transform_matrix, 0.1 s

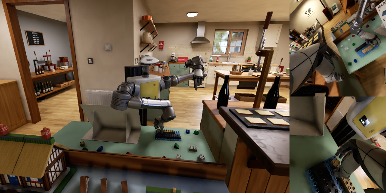R 395 -127 35, -9 15 -98, -97 21 12, 51, tips 13 17 134, 25 85 135, 6 85 135, -11 43 71. L 462 200 340, 0 0 -100, -71 71 0, 34, tips 13 -16 134, 16 -85 135, 7 -47 80, -11 -44 71. Base. Camera 1141 -847 637, -75 58 -30, 61 79 0
right matrix: -0.221 -0.971 -0.094 0.395 -0.967 0.206 0.147 -0.127 -0.124 0.123 -0.985 0.035; gripper: 0.051; thumb: 0.013 0.017 0.134; index: 0.025 0.085 0.135; middle: 0.006 0.085 0.135; ring: -0.011 0.043 0.071
left matrix: -0.705 -0.709 -0.002 0.462 -0.709 0.705 -0.002 0.200 0.003 0.000 -1.000 0.340; gripper: 0.034; thumb: 0.013 -0.016 0.134; index: 0.016 -0.085 0.135; middle: 0.007 -0.047 0.080; ring: -0.011 -0.044 0.071
base: 0.000 0.000 0.000

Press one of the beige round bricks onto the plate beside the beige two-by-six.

right matrix: -0.222 -0.971 -0.093 0.395 -0.967 0.207 0.145 -0.127 -0.122 0.122 -0.985 0.032; index: 0.026 0.085 0.135; middle: 0.006 0.084 0.135
left matrix: -0.705 -0.709 -0.002 0.462 -0.709 0.705 -0.001 0.200 0.002 0.000 -1.000 0.340; index: 0.016 -0.086 0.135; ring: -0.011 -0.044 0.070
